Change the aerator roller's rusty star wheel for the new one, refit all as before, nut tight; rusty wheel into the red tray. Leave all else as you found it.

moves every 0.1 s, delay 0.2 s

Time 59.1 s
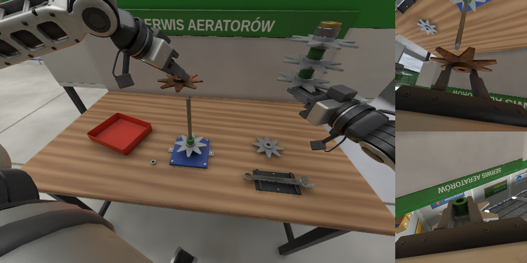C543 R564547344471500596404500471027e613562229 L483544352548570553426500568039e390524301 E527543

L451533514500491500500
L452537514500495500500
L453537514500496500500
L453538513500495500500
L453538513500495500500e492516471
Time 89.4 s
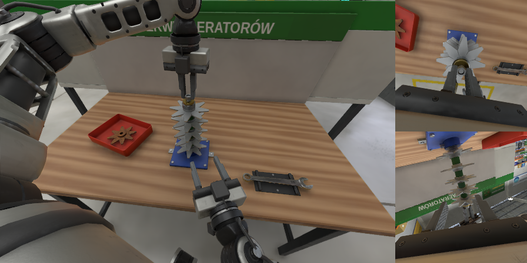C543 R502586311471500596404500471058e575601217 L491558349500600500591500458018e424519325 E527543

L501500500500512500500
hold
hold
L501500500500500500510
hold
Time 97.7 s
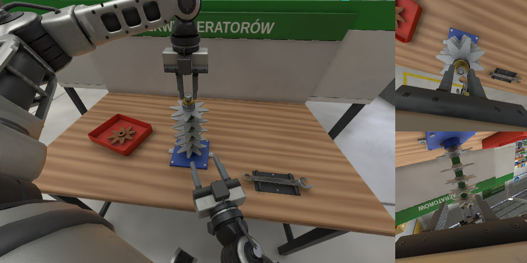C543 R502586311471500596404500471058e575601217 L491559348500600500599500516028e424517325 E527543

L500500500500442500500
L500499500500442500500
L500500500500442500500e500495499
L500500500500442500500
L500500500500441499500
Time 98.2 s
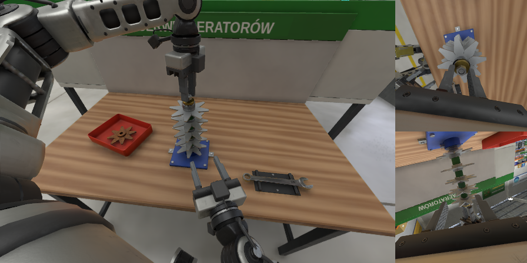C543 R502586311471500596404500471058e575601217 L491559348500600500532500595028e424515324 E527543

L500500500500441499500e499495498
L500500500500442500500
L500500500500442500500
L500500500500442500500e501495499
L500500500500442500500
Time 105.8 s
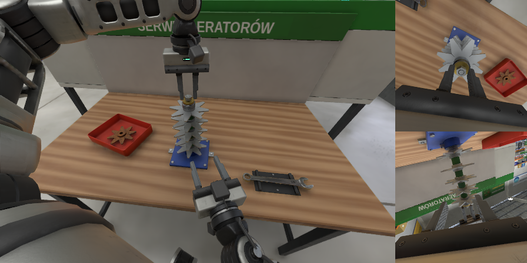C543 R502586311471500596404500471058e575601217 L491559349500600500404500471028e424510323 E527543

L500500500500441500500e499494497
L500500500500445500500
L500500499500466500500
L500500500500488500500
hold
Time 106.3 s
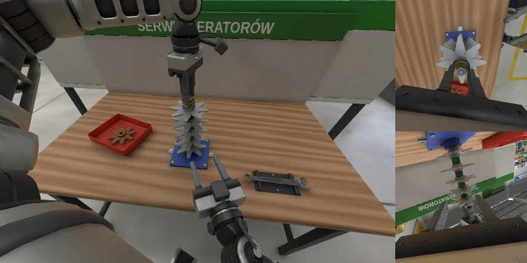C543 R502586311471500596404500471058e575601217 L491559349500600500476500403028e424508322 E527543

hold
L500500500500500500485
hold
hold
hold
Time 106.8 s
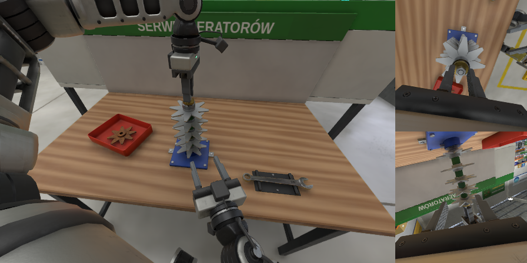C543 R502586311471500596404500471058e575601217 L491559349500600500480500402018e424508322 E527543

L500500500500513500500
L500500500500536500500
L500500500500552500500e499504501
L500500500500558500500
L500500500500559500500
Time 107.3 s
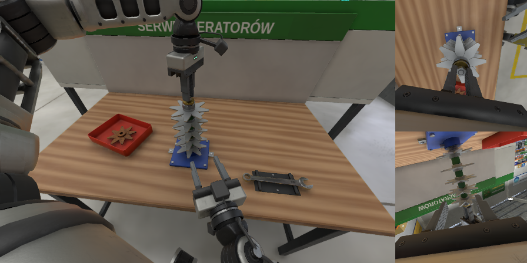C543 R502586311471500596404500471058e575601217 L491559349500600500439500421018e424509322 E527543

L500500500500558500500e499504501
L500500500500558500500
L500500500500558500500
L501500500500558500500e500503501
L501500500500558500500
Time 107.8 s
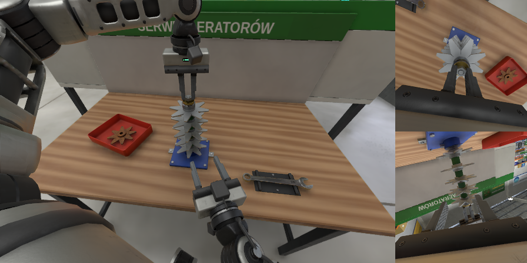C543 R502586311471500596404500471058e575601217 L491559348500600500402500517018e424512323 E527543

L501500500500559500500
L501500500500559500500e500504501
L501500500500558500500
L501500500500558500500
L501500500500558500500e501503501
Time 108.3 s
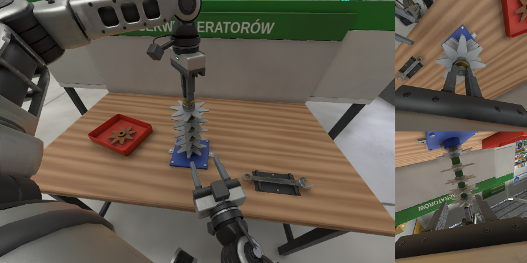C543 R502586311471500596404500471058e575601217 L491559349500600500470500595018e424514324 E527543

L501500500500558500500
L501500499500559500500
L501500499500559500500e500503501
L501501499500558500500
L501501499500558500500
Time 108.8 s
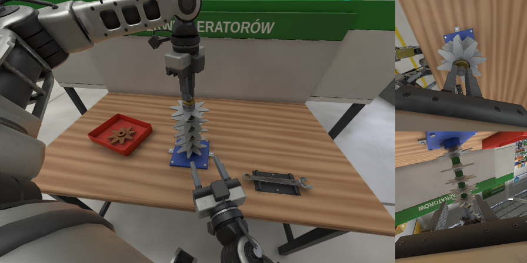C543 R502586311471500596404500471058e575601217 L491559349500600500571500571018e424516324 E527543

L501501499500559500500e501503501
L501501499500559500500
L501501499500558500500
L501501499500558500500e501503501
L500501499500546500500
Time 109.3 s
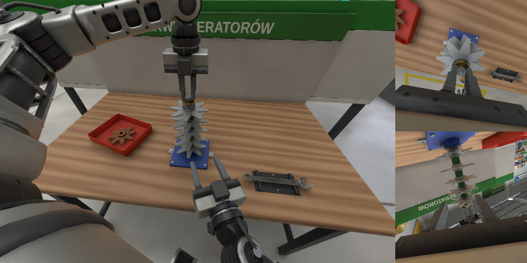C543 R502586311471500596404500471058e575601217 L491559349500600500596500471018e424519325 E527543

L500501499500523500500
hold
hold
L500500499500500500510
hold
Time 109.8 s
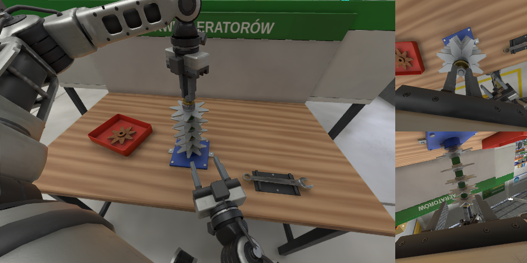C543 R502586311471500596404500471058e575601217 L491559349500600501575500434018e424519325 E527543

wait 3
R500500500
hold
hold
L500501500499495500500
L500500500500475500500
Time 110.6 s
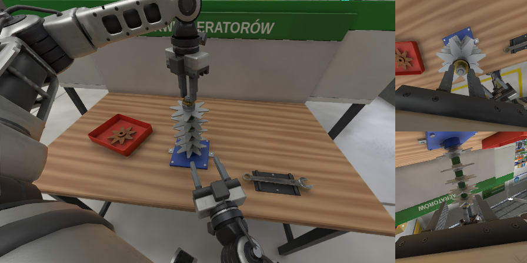C543 R502586311471500596404500471058e575601217 L491559348500600501575500434028e424519325 E527543

L500500500500454500500e500496499
L500500500500444500500
L500500500500442500500
L500500500500442500500e500495499
L500500500500442500500
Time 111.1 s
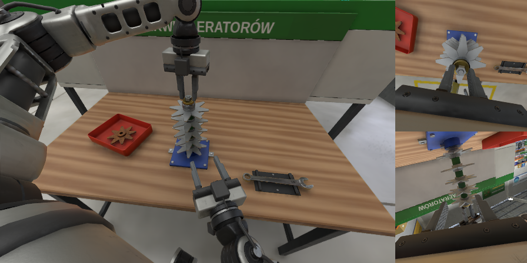C543 R502586311471500596404500471058e575601217 L491559348500600500600500496028e424518325 E527543

L500500500500441500500
L500500500500441500500e500496499
L500500500500442500500
L500500500500442500500
L500500500500442500500e500495499
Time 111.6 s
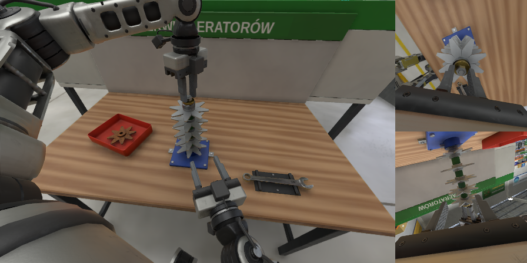C543 R502586311471500596404500471058e575601217 L491559348500600500550500587028e424516324 E527543

L500500500500442500500
L500499500500441500500
L500500500500441500500e501495499
L500500500500442500500
L500500500500442500500
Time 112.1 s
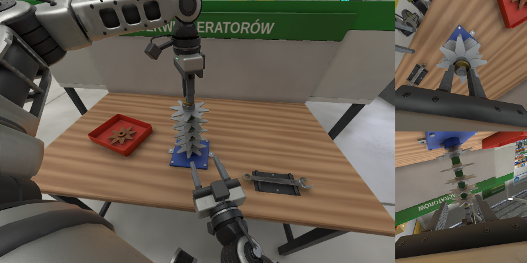C543 R502586311471500596404500471058e575601217 L491560348500600500446500584028e424514324 E527543

L500500500500442500500e500494498
L500500500500442500500
L500499500500441499500
L500500500500441500500e499494498
L500500500500442500500
